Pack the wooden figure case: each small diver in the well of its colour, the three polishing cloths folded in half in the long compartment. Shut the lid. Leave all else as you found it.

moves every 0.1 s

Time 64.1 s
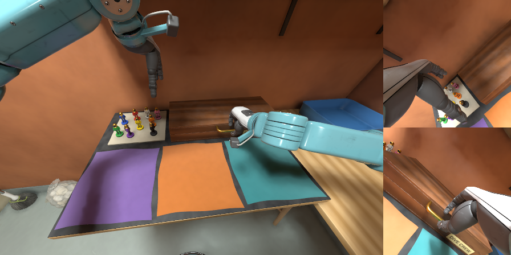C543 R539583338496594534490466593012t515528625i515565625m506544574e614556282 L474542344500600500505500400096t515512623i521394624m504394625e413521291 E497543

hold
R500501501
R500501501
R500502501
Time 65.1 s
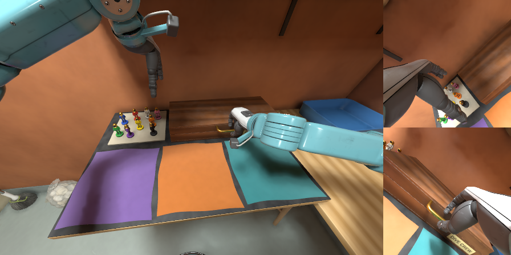C543 R539584338496594534490466593012t515528625i515565625m506544574e614557281 L474542344500600500505500400096t515512623i521394624m504394625e413521291 E497543

R500507502
R500508503
R500509503
R500509503
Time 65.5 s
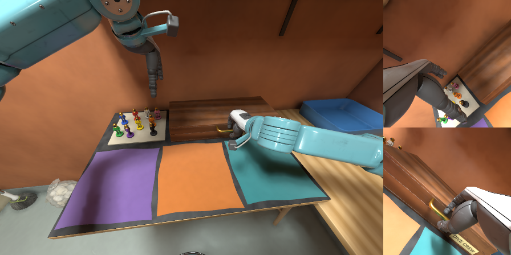C543 R539588339496594534490466593012t515528625i515565625m506544574e614558281 L474542344500600500505500400096t515512623i521394624m504394625e413521291 E497543

R499507503
R500505502
R500503501
hold
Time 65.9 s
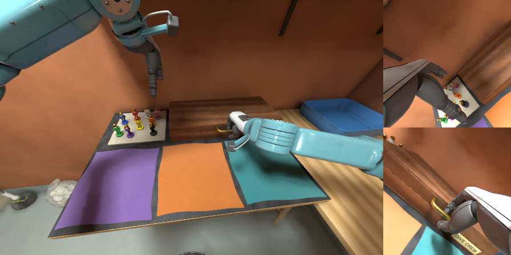C543 R539590340496594534490466593012t515528625i515565625m506544574e614559281 L474542344500600500505500400096t515512623i521394624m504394625e413521291 E497543

hold
R500499502t500505500i500500501
Rt500507500i500497501
R500499503
Rt500506499i500495500
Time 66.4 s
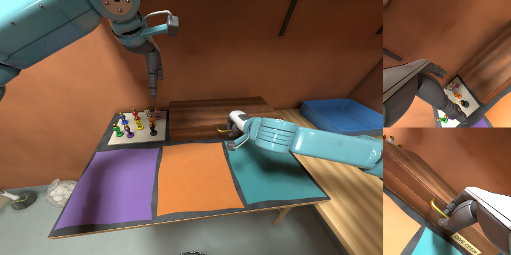C543 R539589341496594534490466593004t515534625i516562626m506544574e614559281 L474542344500600500505500400096t515512623i521394624m504394625e413521291 E497543

Rt500506500i501494500
Rt500505500i501494500
Rt500504500i501494500
Rt500499500i500494500
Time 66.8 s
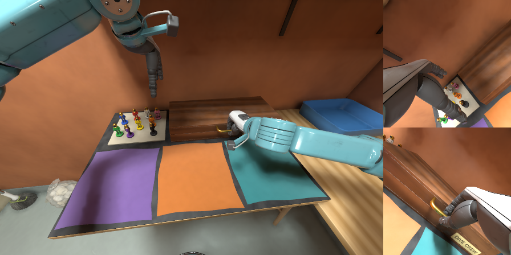C543 R539589341496594534490466593000t515537625i517555626m506544574e614559281 L474542344500600500505500400096t515512623i521394624m504394625e413521291 E497543

Rt500504499i500496500
Rt501512496i501492496m500500499
Rt502523491i504481490m500500497
Rt504533484i506472483
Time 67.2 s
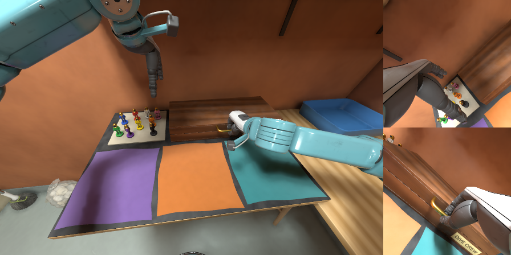C543 R539590341496594534490466593000t515541624i517551624m506544572e614559281 L474542344500600500505500400096t515512623i521394624m504394625e413521291 E497543

Rm500500497
Rm500500497
Rm500500497
R499498500m500500497
